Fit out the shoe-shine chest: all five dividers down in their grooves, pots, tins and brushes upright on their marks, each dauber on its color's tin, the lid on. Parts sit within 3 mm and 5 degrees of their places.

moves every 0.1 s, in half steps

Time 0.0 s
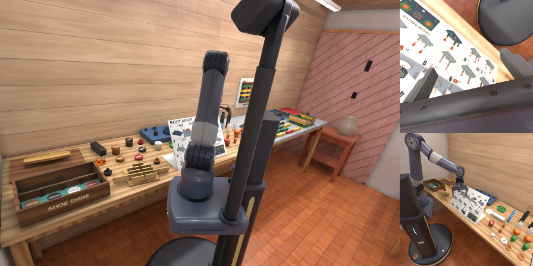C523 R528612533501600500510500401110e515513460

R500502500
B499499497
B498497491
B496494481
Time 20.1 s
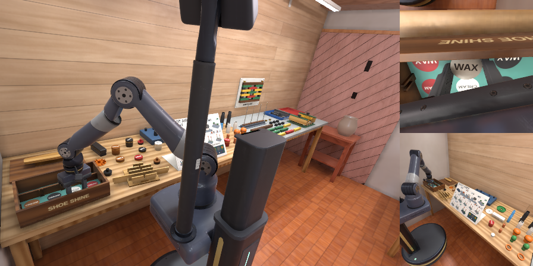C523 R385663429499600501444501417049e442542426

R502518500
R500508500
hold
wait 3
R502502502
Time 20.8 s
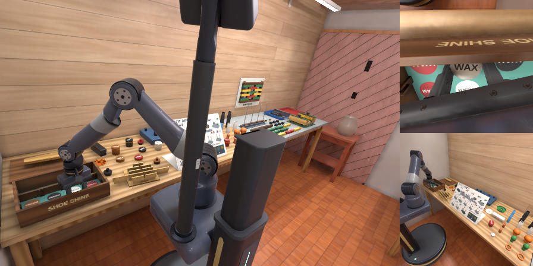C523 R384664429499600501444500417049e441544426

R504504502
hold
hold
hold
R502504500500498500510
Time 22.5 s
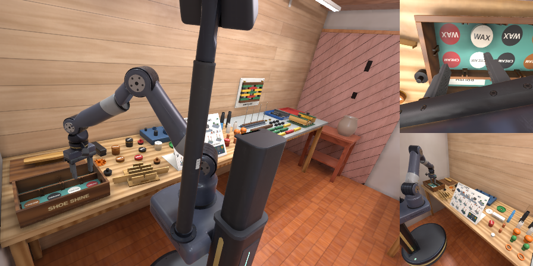C523 R387642443502600499451500413060e452533433

R516500607498486494500
R518502605498486494500
R518502607498486494500
R516502605498488494500
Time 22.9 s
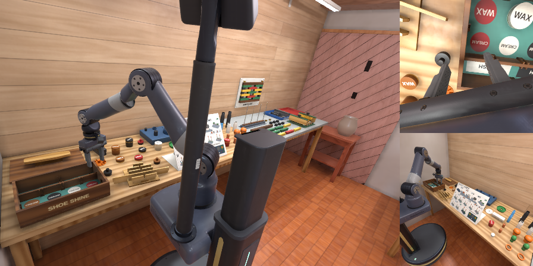C523 R391641466507600497460500408060e452535444

R516502607498486494500
R516502603498486494500
R518502605498488494500
R516502603500488494500
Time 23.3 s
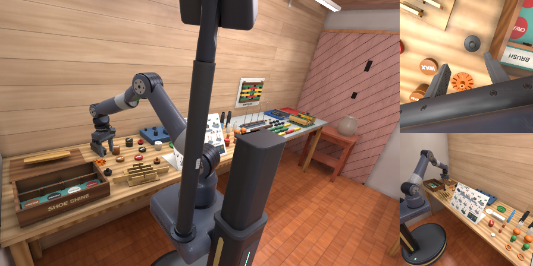C523 R394641486512599496468500405060e451541456

R518504607500486494500
R516514599498486494500
R515532593498488494500
R512544573500488494500
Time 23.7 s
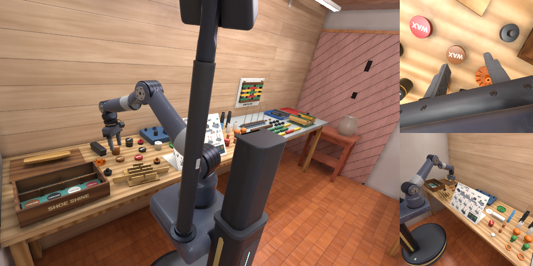C523 R398644511517598496479500402060e450552468

R508548543500490496500
R503536514
R502522504502498498500
hold
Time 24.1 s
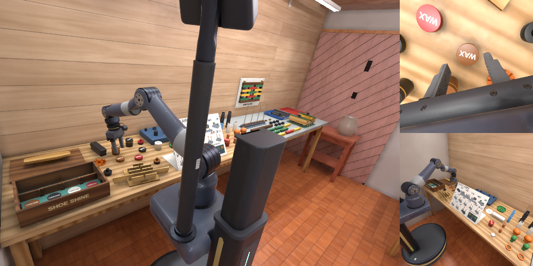C523 R399652516520598497484500401060e448558472

hold
hold
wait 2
R502500498
hold
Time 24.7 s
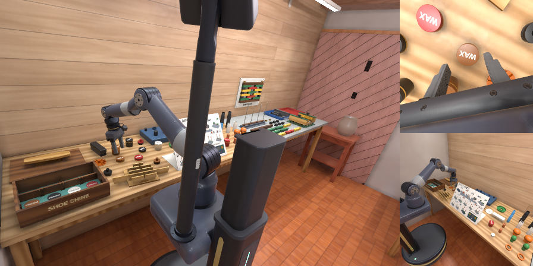C523 R399652516520598498484501401060e448558472

hold
hold
R500520500
R500540500
R500556500
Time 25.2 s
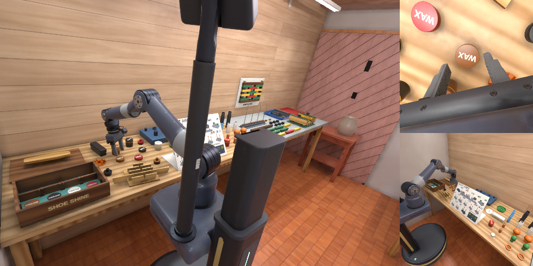C523 R399657516520598497484501401060e447561472

R500560500
R502552500
R502536500
R500518500
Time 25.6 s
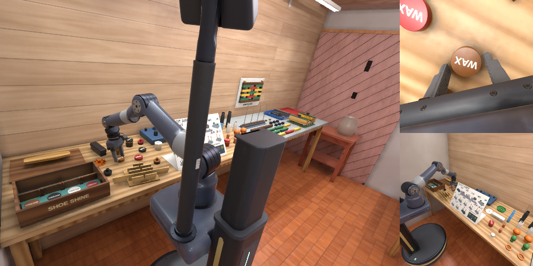C523 R399667516520598497484501401060e445566474

R500510500
hold
hold
R502500500500500500484
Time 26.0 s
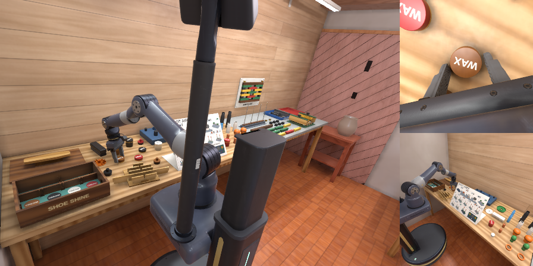C523 R399667516520598498484501401059e444567474

hold
hold
hold
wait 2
R500478500
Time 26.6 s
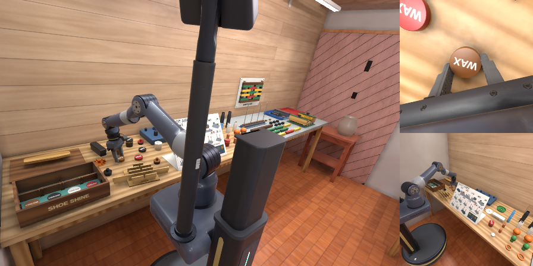C523 R399667516520598497484501401048e444567474

R500452498
R500422498500504502500
R498408494500508500500
R492408469500518500500
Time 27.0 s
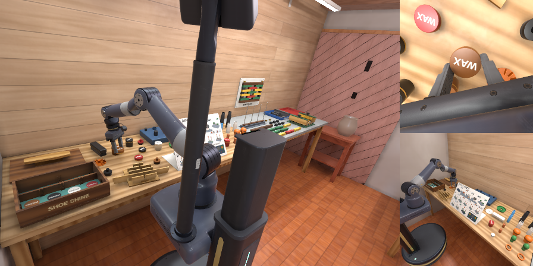C523 R398650515520598497479501402048e447558472

R481426441498528500500
R473450418498534500500
R467480406500534500500
R466496398500534498500
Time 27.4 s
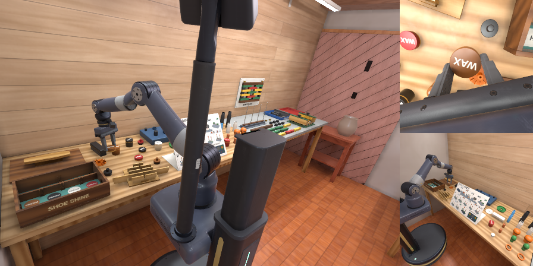C523 R392641497518598492456501410048e448550463

R464502394498534500500
R464504398498534500500
R466504400500534500500
R464504396500536500500
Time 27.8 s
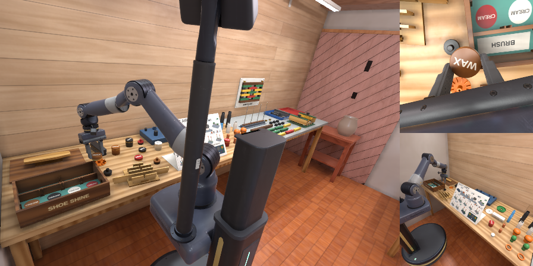C523 R383641475516598488435501424048e444548453

R466504398500534500500
R464504396500534502500
R464504398498534502500
R462502396498536500500
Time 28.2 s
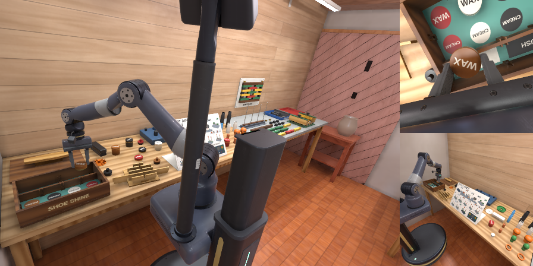C523 R375642453512598484417500444048e441547443

R462504396500536500500
R464504398500534500500
R464504398498534502500
R464504398498534502500
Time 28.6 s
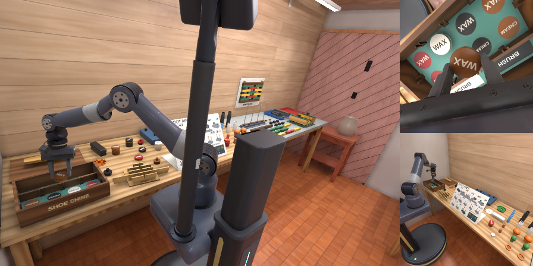C523 R367643433508598482407500464048e438549433

R466504398500534500500
R464504400500534500500
R465504406500532500500
R472502424500526500500
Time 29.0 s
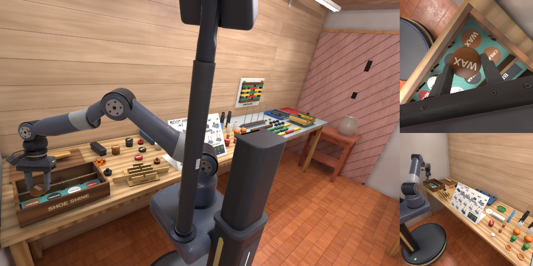C523 R358643409503598481400501490048e435553423

R481502445498520502500
R492502471498510502500
hold
hold
hold
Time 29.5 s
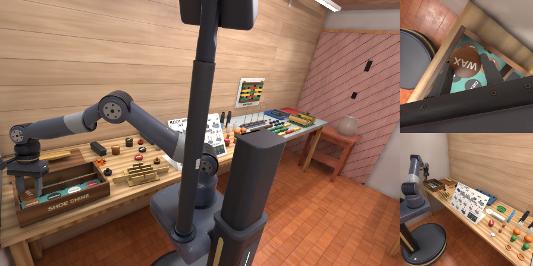C523 R356643404501598480400500497048e434554419

hold
hold
R502500502
hold
R502500502
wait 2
R500520502
R500540502
R500556502500502500500
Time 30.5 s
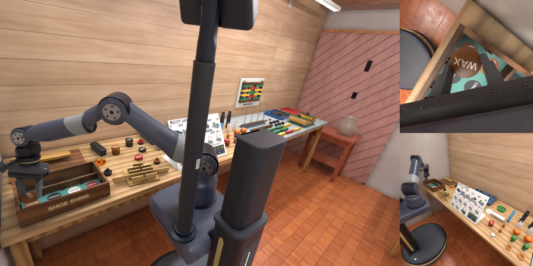C523 R356646405501598480400500497048e433556419

R502558500
R502560500
R502556500
R502542500
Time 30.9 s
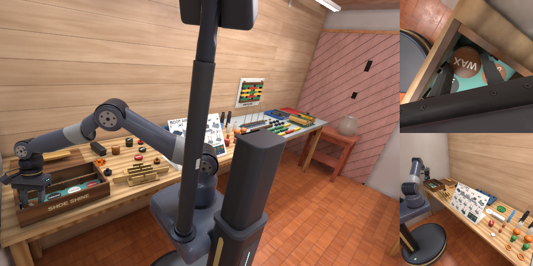C523 R356658405501598480400500497048e430562419

R502526500
R502516502
R500508502
hold
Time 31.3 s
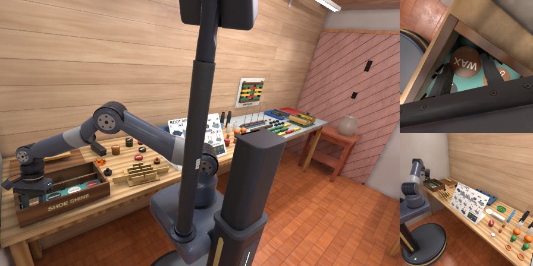C523 R356664405500598480400500497048e429565419

R502502500
hold
hold
R502500500500500500510
R502500500500500500507
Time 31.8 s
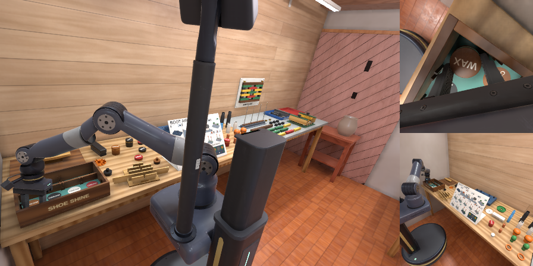C523 R356664405500598480400500497049e429565419

hold
hold
R500498500
R500480500
R502458500
